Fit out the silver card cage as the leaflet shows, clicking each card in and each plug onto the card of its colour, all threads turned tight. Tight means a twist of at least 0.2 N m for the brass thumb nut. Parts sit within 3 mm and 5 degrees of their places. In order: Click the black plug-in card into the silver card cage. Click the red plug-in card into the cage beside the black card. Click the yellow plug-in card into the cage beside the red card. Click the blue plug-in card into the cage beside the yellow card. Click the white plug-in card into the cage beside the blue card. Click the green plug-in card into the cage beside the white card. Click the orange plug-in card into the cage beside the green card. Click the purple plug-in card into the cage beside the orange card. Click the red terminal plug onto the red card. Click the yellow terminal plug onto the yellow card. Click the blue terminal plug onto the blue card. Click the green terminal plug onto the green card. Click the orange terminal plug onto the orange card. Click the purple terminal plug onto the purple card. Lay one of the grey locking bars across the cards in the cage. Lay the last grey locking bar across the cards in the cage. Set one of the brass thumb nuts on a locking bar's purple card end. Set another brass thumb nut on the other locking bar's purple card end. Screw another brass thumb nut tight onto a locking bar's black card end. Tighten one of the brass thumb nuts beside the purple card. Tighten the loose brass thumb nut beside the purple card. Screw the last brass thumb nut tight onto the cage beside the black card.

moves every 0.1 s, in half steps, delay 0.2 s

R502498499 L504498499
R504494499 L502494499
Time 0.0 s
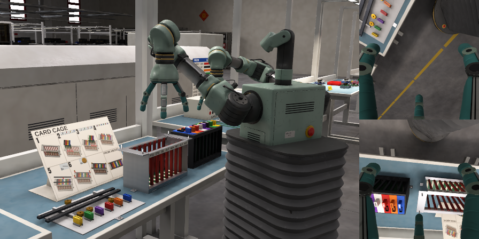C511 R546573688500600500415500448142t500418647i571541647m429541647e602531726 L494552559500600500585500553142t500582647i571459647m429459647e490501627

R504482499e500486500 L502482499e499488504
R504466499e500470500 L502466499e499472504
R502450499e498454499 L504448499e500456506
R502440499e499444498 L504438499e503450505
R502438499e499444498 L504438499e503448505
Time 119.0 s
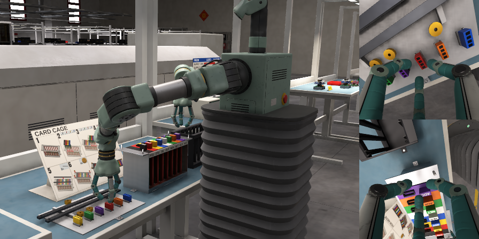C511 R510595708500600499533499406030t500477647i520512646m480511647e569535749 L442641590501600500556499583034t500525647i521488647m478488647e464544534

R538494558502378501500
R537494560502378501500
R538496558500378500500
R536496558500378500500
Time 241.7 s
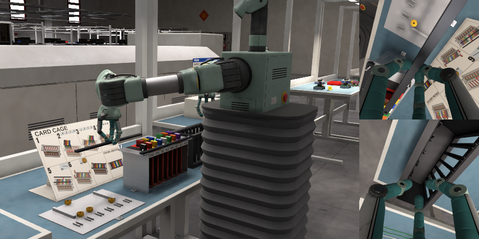C511 R540592760499600500417499556030t500477647i520512646m480511647e609515756 L440597633502600500410501457007t500507646i520489646m495498646e454539564

L555498599501500498500
L555496601
L555496601
L555496599
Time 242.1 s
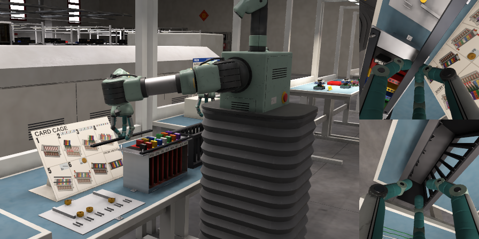C511 R540592760499600500417499556030t500477647i520512646m480511647e609515756 L450597652503600499410502457007t500507646i520489646m495498646e454540581

L556498597500498500500
L556498597
L554498596501500498500
L551498593
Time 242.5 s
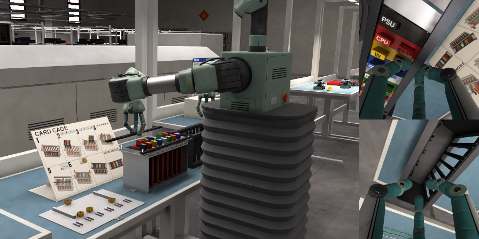C511 R540592761499600500417499556030t500477647i520512646m480511647e609515756 L461597673503600499410502457007t500507646i520489646m495498646e457541600

L540508572501500498500
L523520538500500500500
L508524508
L501514496
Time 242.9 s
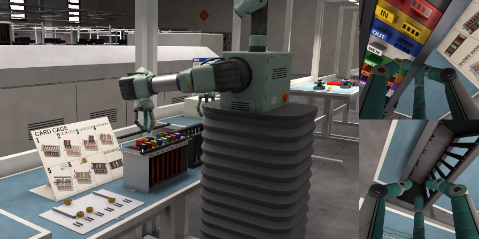C511 R541593761499600500417499557030t500477647i520512646m480511647e609515756 L467599685504600498410503457007t500507646i520489646m495498646e463541614

hold
L501498496
hold
hold
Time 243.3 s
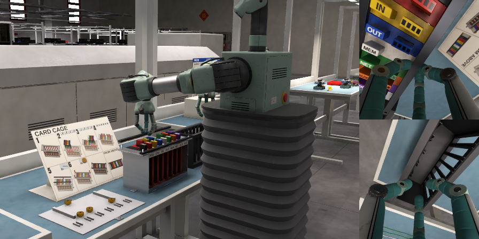C511 R540592760499600500417499556030t500477647i520512646m480511647e609515756 L467601685503600499410503457007t500507646i520489646m495498646e463543614

hold
hold
L500496494
hold
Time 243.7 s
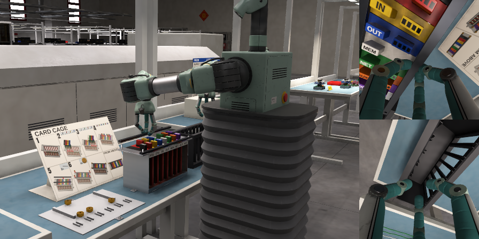C511 R540592761499600500418499557030t500477647i520512646m480511647e609515756 L468601685503600499410502457007t500507646i520489646m495498646e463543614

hold
hold
L502500494
L502504492
L502506492
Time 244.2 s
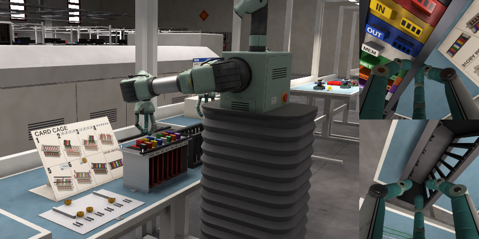C511 R540592760499600500417499556030t500477647i520512646m480511647e609515756 L467601685503600499410503457007t500507646i520489646m495498646e463543614

L502506494
L501504496
hold
hold
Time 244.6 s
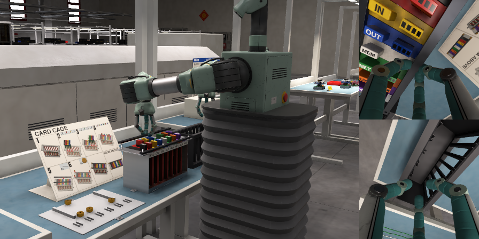C511 R540592760499600500417499556030t500477647i520512646m480511647e609515756 L467603684503600499410503457007t500507646i520489646m495498646e463544613

hold
L502500499498500501500
L502502499
L502504499
L501504496
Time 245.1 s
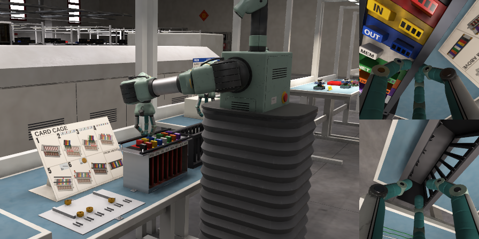C511 R540592760499600500417499556030t500477647i520512646m480511647e609515756 L468604684503600498410502457007t500507646i520489646m495498646e464544614

L501506496
L501506496
hold
hold
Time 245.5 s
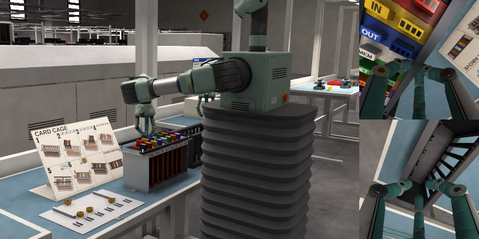C511 R540592760499600500417499556030t500477647i520512646m480511647e609515756 L468605684503600498410502457007t500507646i520489646m495498646e464545614

hold
L501502498
L501506498498500499500
L501510496
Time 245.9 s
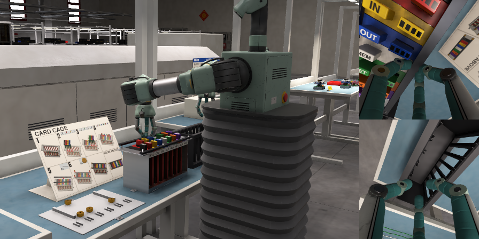C511 R540592760499600500417499556030t500477647i520512646m480511647e609515756 L468606684503600498410501457007t500507646i520489646m495498646e464545614

L501508496
L501506496
hold
hold
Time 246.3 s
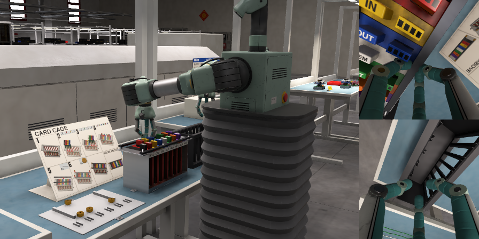C511 R540592761499600500417499556030t500477647i520512646m480511647e609515756 L468608684503600497410501457007t500507646i520489646m495498646e464547615

Lt500485491i479512489m520511485
Lt500495497i493504497m507504496
Lt500501500i501500500m499500500
Lt500502500i502499500m498499500
Lt500503500i503498500m498498500
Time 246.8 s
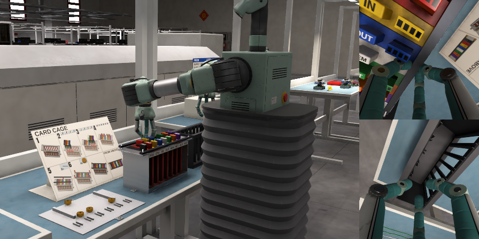C511 R540592760499600500417499556030t500477647i520512646m480511647e609515756 L468608684503600497410501457009t500508646i520488646m494498646e464547615

Lt500503499i503498500m497498499
Lt500516499i511494500m485490499
Lt500515500i512493500
Lt500511501i512493500m489493501
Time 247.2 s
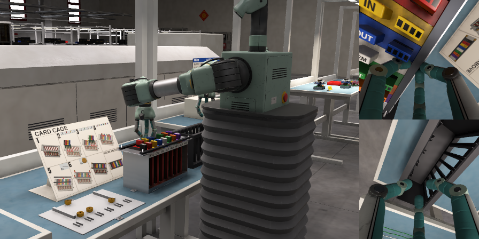C511 R540592760499600500417499556030t500477647i520512646m480511647e609515756 L468608684503600497410501457020t500514646i524486646m489495646e465547615

Li505497500
Li498501500
Li494503500
Li494503500
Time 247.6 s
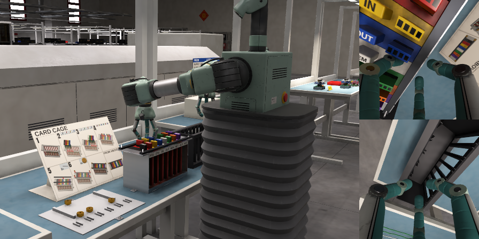C511 R540592760499600500417499556030t500477647i520512646m480511647e609515756 L468608684503600497410501457044t500525647i534480646m478488647e465547615

Li495503500
Li496502500
Li497502500
L501492496
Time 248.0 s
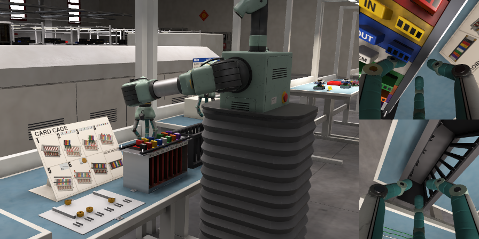C511 R540592760499600500417499556030t500477647i520512646m480511647e609515756 L468608684503600497410501457039t500525647i528484646m478488647e465547615

L501460496
L498428491502498501500
L491426466502492501500i499501500
L480450432500484500500i497502500
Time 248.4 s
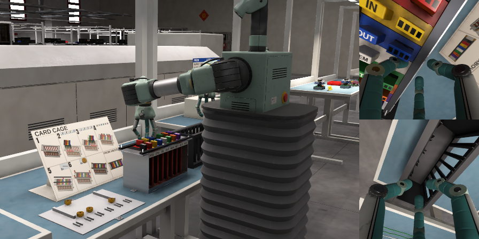C511 R540592761499600500417499556030t500477647i520512646m480511647e609515756 L468604684503600497410501457038t500525647i526485646m478488647e463543615

L470476402499476502500i496502500
L464488386499470502500e469512398
L462496377500468500500
L463498375500468500500
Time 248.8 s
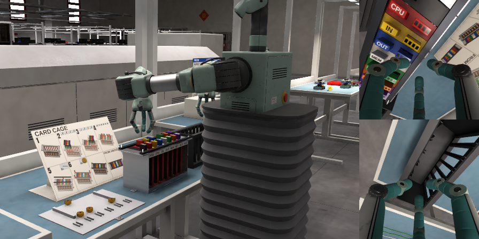C511 R540592761499600500417499556030t500477647i520512646m480511647e609515756 L463596672502600498415500447036t500525647i523487646m478488647e457540600

L460498376500470500500
L462498379499470502500
L462498379499470502500
L462498379499470502500
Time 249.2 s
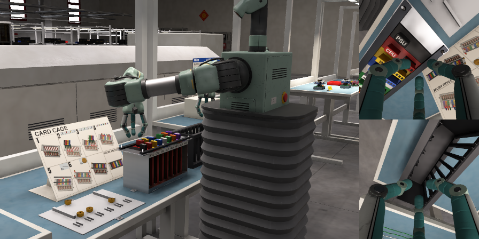C511 R540592760499600500417499557030t500477647i520512646m480511647e609515756 L455596647502600498429500429035t500525647i522487646m478488647e454542577

L465506382500470500500
L466514391500468500500
L471530404499468502500
L473544418499470502500
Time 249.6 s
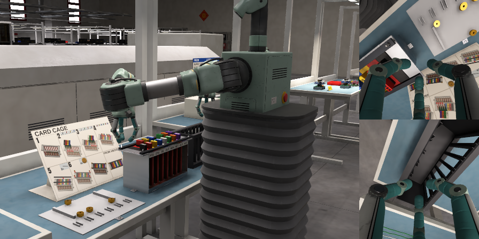C511 R540592760499600500417499556030t500477647i520512646m480511647e609515756 L448597625502600499445500417035t500525647i522487646m478488647e456543556

L479564434499470502500
L484580448499470502500
L488598463499468502500
L491610474499470502500
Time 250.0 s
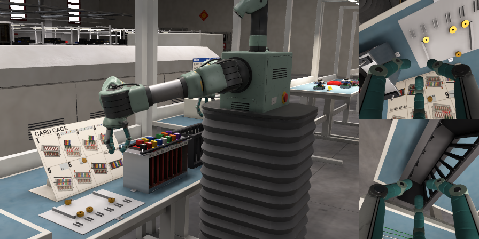C511 R540592760499600500417499556030t500477647i520512646m480511647e609515756 L444606613501600499460500408035t500525647i522487646m478488647e461548544

L495618480499468502500
L496620484501470502500
L497610489501476502500
L498594491499486502500
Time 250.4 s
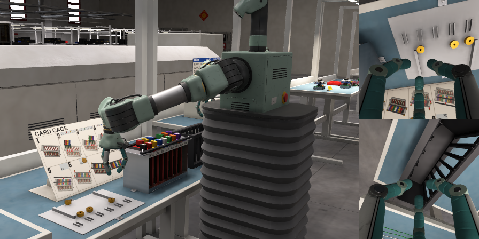C511 R540592760499600500417499556030t500477647i520512646m480511647e609515756 L442630608501600499482499402035t500525647i522487646m478488647e465559543

L501558496499494502500
hold
L502502499
hold
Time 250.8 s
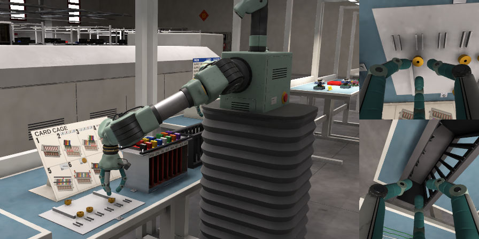C511 R540592760499600500417499556030t500477647i520512646m480511647e609515756 L441643607500600499488499401035t500525647i522487646m478488647e468566544

hold
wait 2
L502498501
L501498502
hold
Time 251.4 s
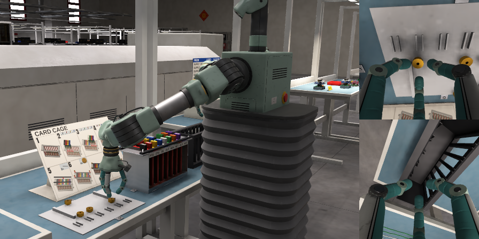C511 R540592760499600500417499556030t500477647i520512646m480511647e609515756 L441643607500600499488499401035t500525647i522487646m478488647e468566544

hold
hold
L502504501502500499500
L502510501
L502522501
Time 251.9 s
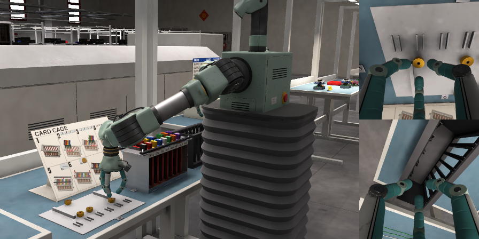C511 R540592760499600500417499556030t500477647i520512646m480511647e609515756 L441643608500600499488499401035t500525647i522487646m478488647e468567545

L502528499
L501528498
L501522498
L501516498
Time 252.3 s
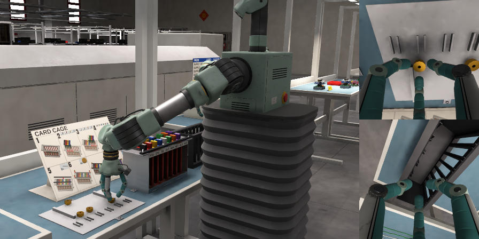C511 R540592760499600500417499556030t500477647i520512646m480511647e609515756 L442648608501600500488500401035t500525647i522487646m478488647e469569546

L502510499
hold
hold
hold
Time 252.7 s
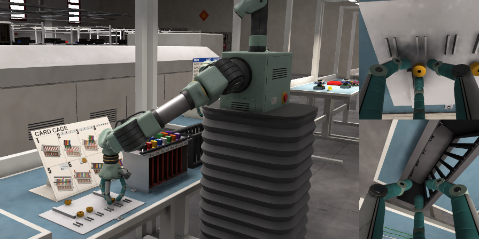C511 R540592760499600500417499556030t500477647i520512646m480511647e609515756 L441651608500600500488500401035t500525647i522487646m478488647e470571546

Lt500495500i496502500m505503500
hold
Lt500495500i496502500m505503500
Lt500495500i496502500m505503500
Lt500495500i496502500m505503499
Lt500495499i496502500m506503499
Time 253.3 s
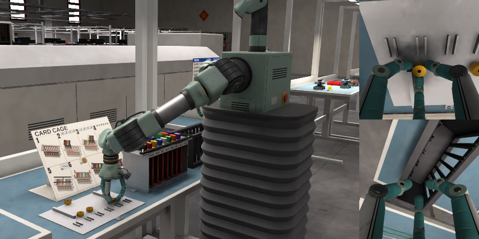C511 R540592760499600500417499556030t500477647i520512646m480511647e609515756 L441651608500600500488500401024t500520647i518489646m483491647e470571546

Lt500497499i498502499m504502498
Lt500493497i492505496m510506495
Lt500489494i486508492m515509491
Li487507493m513508493
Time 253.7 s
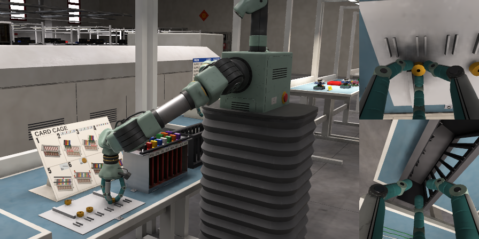C511 R540592760499600500417499556030t500477647i520512646m480511647e609515756 L441650608500600500488500401021t500518647i517490647m485491647e470571546

Lt500492496i489506495m510506495
hold
L502496499
L502490499
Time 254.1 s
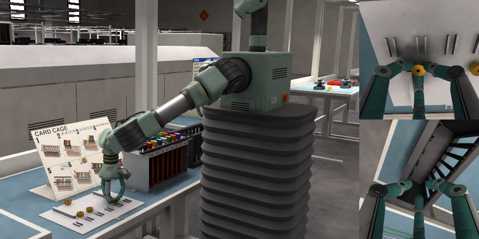C511 R540592760499600500417499556030t500477647i520512646m480511647e609515756 L441651608500600500488500401020t500517646i517490646m485492647e470571546

L502472499
L500444500
L501416502
L503394505
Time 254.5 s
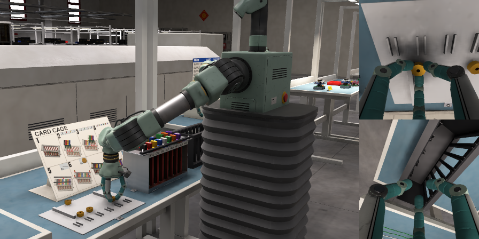C511 R540592760499600500417499556030t500477647i520512646m480511647e609515756 L441644608500600500488500401020t500517646i517490646m485492647e469568545

L506380508
L509372511i488507494m511506494
L510372515t500491496i487507493m513507493
L511376520t500490495i485508492m514508492
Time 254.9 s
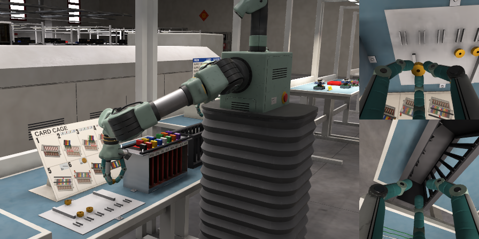C511 R540592760499600500417499556030t500477647i520512646m480511647e609515756 L442623610500600500488500401020t500517646i517490646m486492647e465559543

L515388529t500489495m515508492
L522402541i485509492
L529422558
L536440572
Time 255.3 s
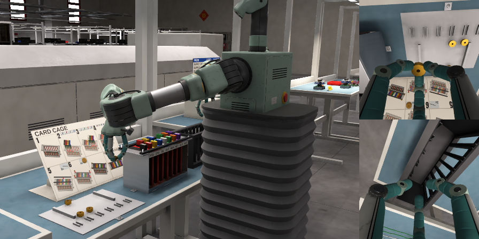C511 R540592760499600500417499556030t500477647i520512646m480511647e609515756 L445603616500600500488500401019t500517646i517490646m486492646e461549546

L544458587
L548474601
L554488611t500493497i489506494m510506495
L557496616
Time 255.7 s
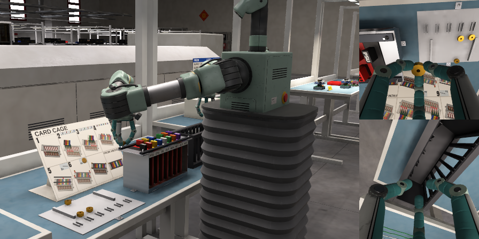C511 R540592760499600500417499556030t500477647i520512646m480511647e609515756 L452596630500600500488500401019t500517646i517490646m486492646e456547560

L559498616502500501500
L557498616m510505495
L557496616
L557496616
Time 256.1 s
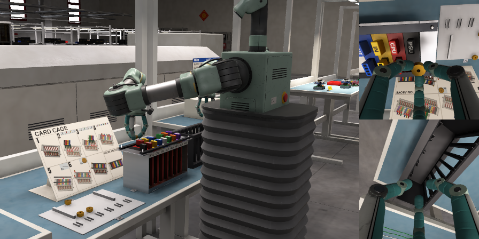C511 R540592760499600500417499556030t500477647i520512646m480511647e609515756 L462596652500600500488500401020t500517646i517490646m486492646e456549583

L559498616
L557498616e536490622
L557496616e541482618
L557496616t500492496i488506494e550482616
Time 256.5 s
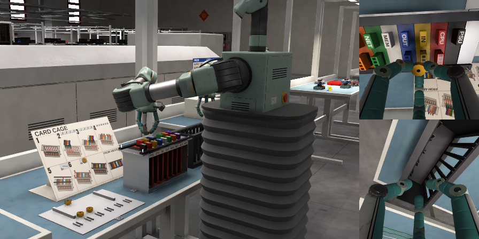C511 R540592761499600500417499556030t500477647i520512646m480511647e609515756 L473596674500600500488500401020t500517646i517490646m486492646e461548606

L557498614t500490496i487507494m512507494
L557498614t500489495i485508492m514507492
L557498614m514508492
L557496616e593470614
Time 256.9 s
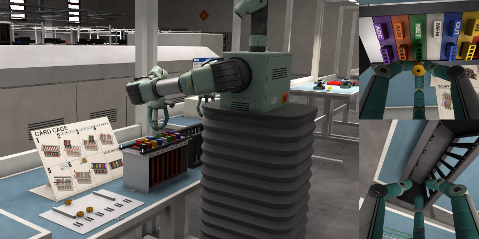C511 R540592761499600500417499556030t500477647i520512646m480511647e609515756 L484596699500600499488499401019t500517646i517490646m486492646e471545627

L549506599e591476596
L534522570e575488571
L519528536
L507518512
